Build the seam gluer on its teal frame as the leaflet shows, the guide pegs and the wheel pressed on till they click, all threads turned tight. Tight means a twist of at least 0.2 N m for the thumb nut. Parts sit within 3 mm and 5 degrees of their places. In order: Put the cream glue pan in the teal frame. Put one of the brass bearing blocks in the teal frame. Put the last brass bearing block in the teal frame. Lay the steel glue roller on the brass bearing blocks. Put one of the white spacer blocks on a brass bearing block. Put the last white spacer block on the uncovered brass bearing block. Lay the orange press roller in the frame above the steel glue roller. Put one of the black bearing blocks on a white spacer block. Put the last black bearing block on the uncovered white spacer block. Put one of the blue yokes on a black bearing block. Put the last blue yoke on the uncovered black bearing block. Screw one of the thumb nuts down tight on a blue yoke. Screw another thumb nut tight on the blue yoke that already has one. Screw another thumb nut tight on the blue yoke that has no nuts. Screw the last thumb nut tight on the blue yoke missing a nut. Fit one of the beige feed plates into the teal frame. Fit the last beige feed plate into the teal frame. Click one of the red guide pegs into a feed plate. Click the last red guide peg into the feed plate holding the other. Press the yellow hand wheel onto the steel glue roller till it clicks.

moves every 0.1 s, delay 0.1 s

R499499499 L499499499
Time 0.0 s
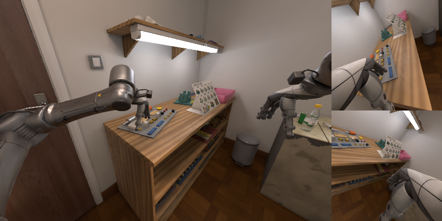C522 R594546336500600500516500599104t509490633i525612635m507613635r489613631e649540264 L476562369500600500485500401104t509510633i525388635m506387635r489387631e392545321 E509522

L502502500
L505507501
R500499499 L511515504
L517523506
L521528507
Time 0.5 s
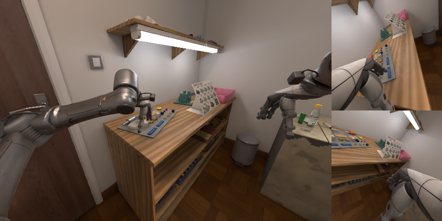C522 R594546336500600500516500599104t509490633i525612635m507613635r489613631e649540264 L481568371500600500485500401104t509510633i525388635m506387635r489387631e395549324 E509522

L521529507
L517522506
L512511503
L506502501
L502499500
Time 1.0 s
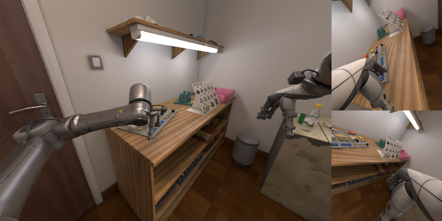C522 R594546336500600500516500599104t509490633i525612635m507613635r489613631e649540264 L489577374500600500485500401104t509510633i525388635m506387635r489387631e402555328 E509522

hold
hold
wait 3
L498499498
hold
hold
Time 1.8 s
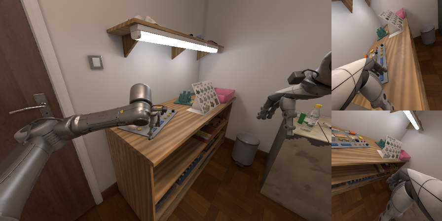C522 R594546336500600500516500599104t509490633i525612635m507613635r489613631e649540264 L489577374500600500485500401104t509510633i525388635m506387635r489387631e402555328 E509522

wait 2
L500497499
R499500499e500500501 L499495499e501496500
Re501498500 L499494499e500494500
L499492499e500492500
Re502496499 L500490499e501492501
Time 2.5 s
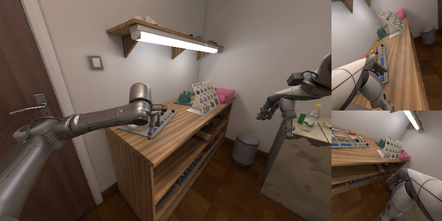C522 R594548336500600500516500599104t509490633i525612635m507613635r489613631e649540263 L489577374500600500485500401104t509510633i525388635m506387635r489387631e401554328 E509522

L499488499e500491501
L499486499e500487500
Re502494497 L499485499e501486500
Re502492497 L500483499e502486501
Re503489496 L500480499e501483501
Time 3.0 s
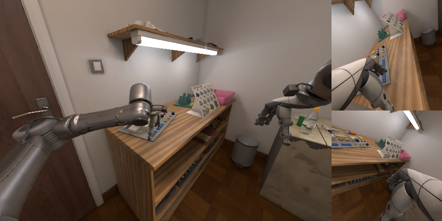C522 R594554336500600500516500599104t509490633i525612635m507613635r489613631e650542261 L489576374500600500485500401104t509510633i525388635m506387635r489387631e402553328 E509522

Re503490496 L499481499e501482500
Re503490496 L499479499e501481500
Re503490497 L499478499e501481501
Re503489496 L499477499e501480501
Re503488496 L499476499e501478501
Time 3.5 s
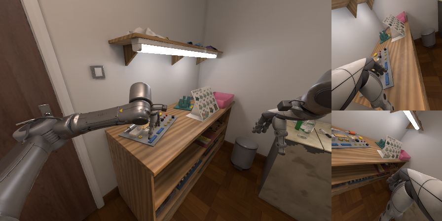C522 R594565336500600500516500599104t509490633i525612635m507613635r489613631e652547259 L489576374500600500485500401104t509510633i525388635m506387635r489387631e401553328 E509522

Re502488496 L499476499e501477501
Re502489497 L499476499e502479501
Re502489497 L499476499e502479501
Re502488497 L500475499e501478501
Re502487497 L499476499e501477501
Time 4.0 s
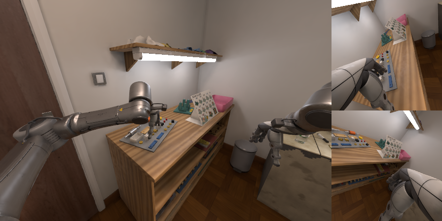C522 R594576336500600500516500599104t509490633i525612635m507613635r489613631e653552256 L489576374500600500485500401104t509510633i525388635m506387635r489387631e402552328 E509522

Re501487497 L499477499e500477501
Re501487497 L499478499e500478501
Re501488498 L499478499e501479501
Re501488498 L499479499e501480501
Re501489498 L499480499e500481501
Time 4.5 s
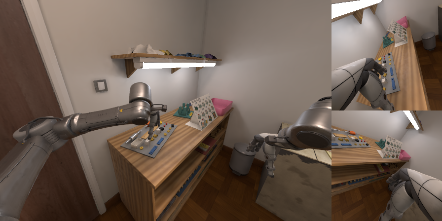C522 R594589336500600500516500599104t509490633i525612635m507613635r489613631e654557254 L489577374500600500485500401104t509510633i525388635m506387635r489387631e401553328 E509522

Re501490498 L499482499e500483500
Re500492500 L499484499e501485501
Re500494500 L499485499e502488501
L500486499e502488501
R499498499e500496501 L499489498e501491501
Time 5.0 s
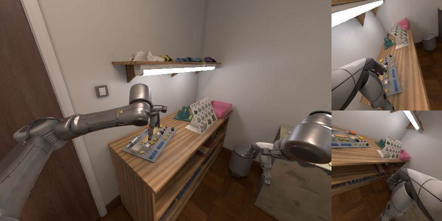C522 R594598336500600500516500599104t509490633i525612635m507613635r489613631e655561252 L489578374500600500485500401104t509510633i525388635m506387635r489387631e401554328 E509522

Re500495501 L499490499e501493501
L499492499e500495501
L499495499e500497501
Re499502502 Le501498500
hold
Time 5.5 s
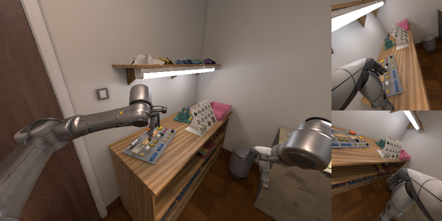C522 R594602336500600500516500599104t509490633i525612635m507613635r489613631e655563252 L489578374500600500485500401104t509510633i525388635m506387635r489387631e401555328 E509522

hold
hold
hold
hold
R497499499500501502500
R492500500500502505500
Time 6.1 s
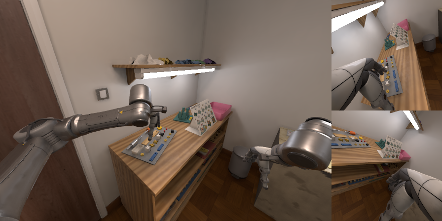C522 R594602336499600500516500599104t509490633i525612635m507613635r489613631e655563252 L489578374500600500485500401104t509510633i525388635m506387635r489387631e401555328 E509522

R485501501499503509500e498503507
R478502502498504513500e497502509
R472501503497506518500e496505511
R466500503496509522500e496506512
R461500503495511526500e494508514
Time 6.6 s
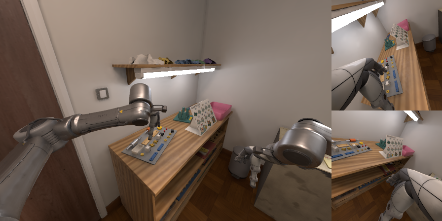C522 R583602337477597497523508597104t509490633i525612635m507613635r489613631e654563255 L489577374500600500485500401104t509510633i525388635m506387635r489387631e401554328 E509522

R456496505492513529500e494506516
R453495505489515532500e492508518
R450491507486518535500e491507520
R449488508483520538500e490508520
R450483510479522540500e489508521
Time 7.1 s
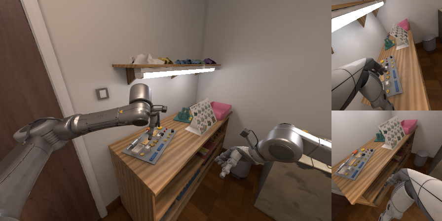C522 R557599340428569494534543584104t509490633i525612635m507613635r489613631e650566263 L489577374500600500485500401104t509510633i525388635m506387635r489387631e401554328 E509522

R452481514474525541500e487509523
R454480517469526541500e485509525
R457480521465527541500e483509526
R462481525461529540500e482508526
R467485529456530539500e482505526
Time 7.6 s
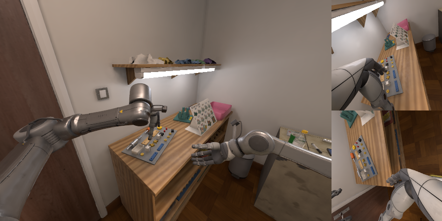C522 R531586352402500522505597524104t509490633i525612635m507613635r489613631e642571277 L489577374500600500485500401104t509510633i525388635m506387635r489387631e401555328 E509522

R471489532453530539500e481504526
R474491536450530539500e479505526
R476491539448530541500e478501526
R480488543446532544500e477498526
R486484547445535547500e477495525
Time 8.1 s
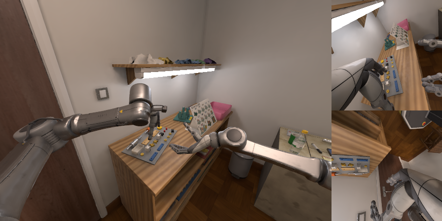C522 R519580374439488579433562458104t509490633i525612635m507613635r489613631e632570290 L489577374500600500485500401104t509510633i525388635m506387635r489387631e402554328 E509522

R493485548446536547500
R500493546447536545500
R505505542449537543500
R508516536452538540500
R511526528455538535500e479490517
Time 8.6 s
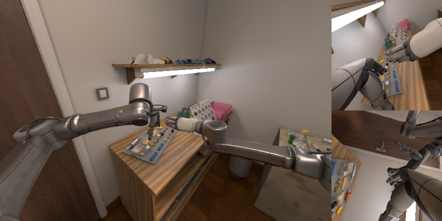C522 R520580396485540590404471497104t509490633i525612635m506613635r489613631e623565299 L489577373500600500485500401104t509510633i525388635m506387635r489387631e402554327 E509522

R513533520457539531500e478488517
R515537512461539527500e480487514
R516539504465539523500e481489512
R517538497469538518500e481489512
R516536491473536514500e482489511 Le501502501
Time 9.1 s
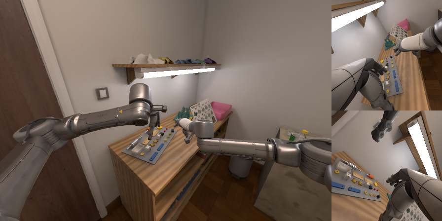C522 R528603402499591541459463583104t509490633i525612635m506613635r489613631e611558308 L489577373500600500485500401104t509510633i525388635m506387635r489387631e402554327 E509522

R516533488477533510500e484489510
R516527486480530507500
R515522484484527504500e486491507
R513518484487523502500e485491507
R510514485489519500500e487491506
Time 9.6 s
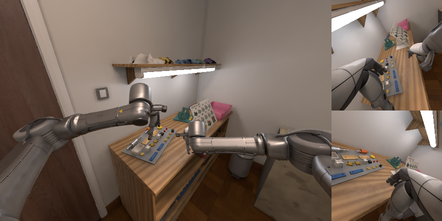C522 R536617394499600508512492599104t509490633i525612635m506613635r489613631e605553311 L489577373500600500485500401104t509510633i525388635m506387635r489387631e402554327 E509522

R508510488492514500500e489495505
R506505491495509500500
R504502495497505499500
R502500497
hold
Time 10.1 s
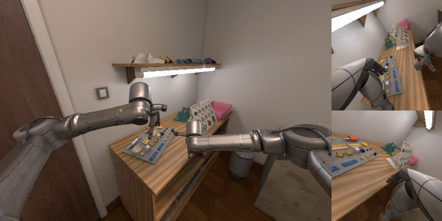C522 R539620390500600500527500596104t509490633i525612635m506613635r489613631e603551312 L489576373500600500485500401104t509510633i525388635m506387635r489387631e402554327 E509522

hold
hold
hold
hold
R501498498
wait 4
B501497503
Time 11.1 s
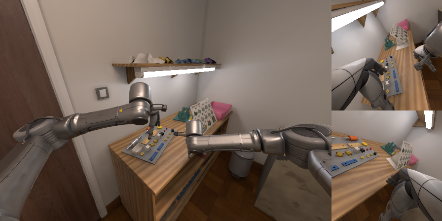C522 R539620390500600499527500596104t509490633i525612635m506613635r489613631e603550312 L489576373500600500485500401104t509510633i525388635m506387635r489387631e402554327 E509522

B503492509
B506486515
R502500499 B509480520
R502500499 B511475525
B512471530
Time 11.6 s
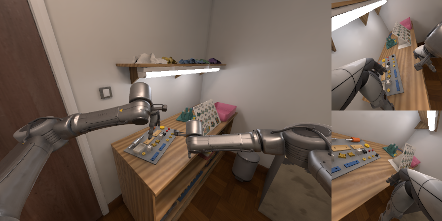C522 R539620390500600499527500596104t509490633i525612635m506613635r489613631e603551311 L489576374500600500485500401104t509510633i525388635m506387635r489387631e402554328 E509522

B515466535
B517462540
B519457545
B521453549
B524449553
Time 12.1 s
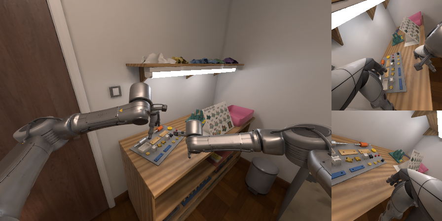C522 R539620390500600499527500596104t509490633i525612635m506613635r489613631e602550310 L489576374500600500485500401104t509510633i525388635m506387635r489387631e402554329 E509522

B525446558
B527442561
B528439564
B530437566
B531436568
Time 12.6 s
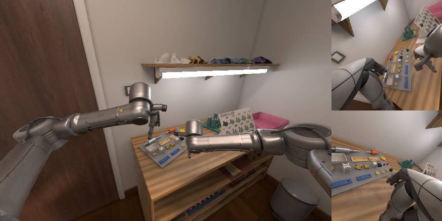C522 R539620390500600499527500596104t509490633i525612635m506613635r489613631e602551309 L489576374500600500485500401104t509510633i525388635m506387635r489387631e401554329 E509522

B532434570
B532432573
B533431574
B534430574
B534430574
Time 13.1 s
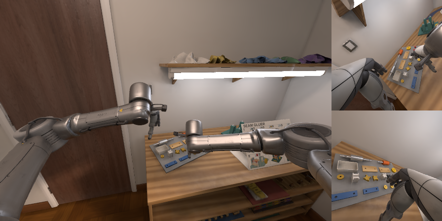C522 R539620390500600499527500596104t509490633i525612635m506613635r489613631e603551312 L489576374500600500485500401104t509510633i525388635m506387635r489387631e402554328 E509522

B533430574
B533431573
B533432572
B532433571
B531435569
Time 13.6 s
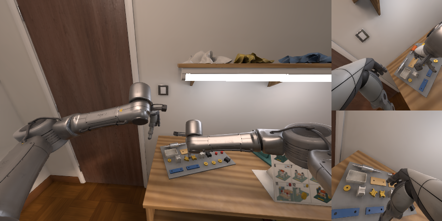C522 R539620390500600499527501596104t509490633i525612635m506613635r489613631e602551312 L489576374500600500485500401104t509510633i525388635m506387635r489387631e402554328 E509522

B530437567
B529439564
B527442561
B525445558
B523449554
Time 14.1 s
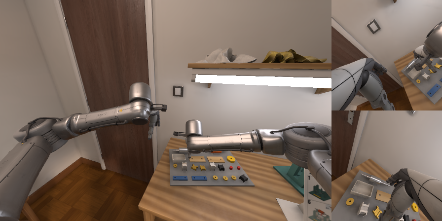C522 R539620390500600499527501596104t509490633i525612635m506613635r489613631e602550312 L488576373500600500485500401104t509510633i525388635m506387635r489387631e401554327 E509522

B522453550
B520457545
B517461540
B515465536
B513470531
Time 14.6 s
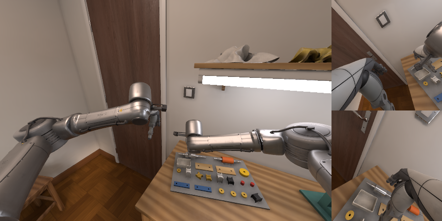C522 R539620390500600499527501596104t509490633i525612635m506613635r489613631e602550312 L489576373500600500485500401104t509510633i525388635m506387635r489387631e401554327 E509522

B511475526
B508481521
B506486515
B504491509
hold
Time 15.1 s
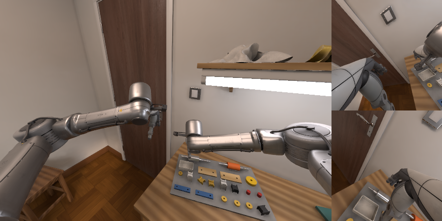C522 R539620390500600499527501596104t509490633i525612635m506613635r489613631e603550312 L489576373500600500485500401104t509510633i525388635m506387635r489387631e402554327 E509522

hold
hold
hold
hold
hold
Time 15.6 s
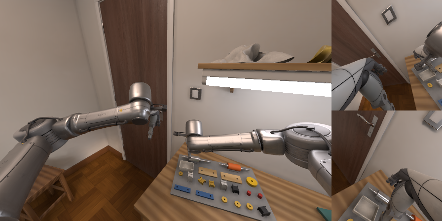C522 R539620390500600499527500596104t509490633i525612635m506613635r489613631e603550312 L489576373500600500485500401104t509510633i525388635m506387635r489387631e402554327 E509522

hold
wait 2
E492503
E470511
E437522
E403534
